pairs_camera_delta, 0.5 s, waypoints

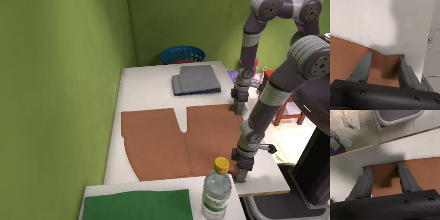R 379 -11 1161, 6 76 65, -1 65 -76, 53. L 295 240 872, 5 77 64, -21 63 -74, 54. Base. Camera 776, -5 -76 -65

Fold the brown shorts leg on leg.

R: position x=+0 y=+6 z=-4 rotation rx=+0.0 ry=+0.1 rz=+0.0 grip=-16 | L: position x=+3 y=-3 z=+8 rotation rx=+0.6 ry=+0.0 rz=-0.1 grip=-16 | base forward=+0 left=+0 turn_left=+0.0
